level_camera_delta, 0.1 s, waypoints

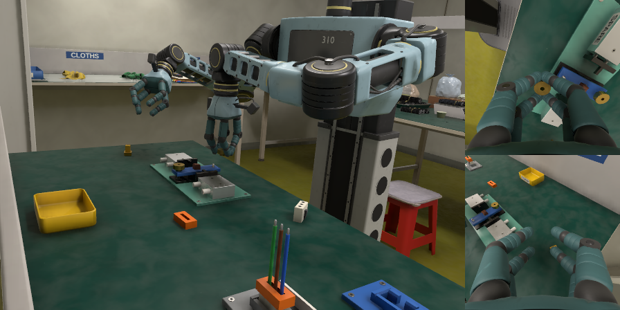R -234 180 1107, -20 59 -78, -97 0 24, 25, tips 19 -21 131, 19 21 131, -19 21 131, -19 -21 131. L -9 251 962, 1 100 0, -54 0 -84, 0, tips 19 4 131, 19 -8 131, -19 -6 132, -19 6 132. Base. Camera 319, 2 27 96, 100 -6 0

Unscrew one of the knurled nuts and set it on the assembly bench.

R500500500500500500501t500500500i500500500m500500500r500500500 L515516527500595500500t500495498i500507497m500508496r500492496 B500500500
